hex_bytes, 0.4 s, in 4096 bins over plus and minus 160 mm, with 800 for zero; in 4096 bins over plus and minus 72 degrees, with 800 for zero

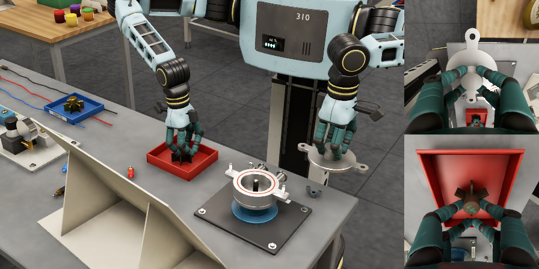R -48 713 1077, 14 98 -10, 60 0 80, 21, tips 18 -19 130, 19 19 131, -19 7 128, -19 -6 128. L 279 577 869, 0 100 0, -60 0 -80, 13, tips 19 15 129, 19 -15 130, -19 -14 129, -19 14 129. Base. Camera 756, -1 52 85, 100 1 0

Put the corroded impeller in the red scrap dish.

7E180173D800800800AC58007A08088008508098008BD82E80073B82F800800800800800800FFF800800800800800800800800800800800800800800800
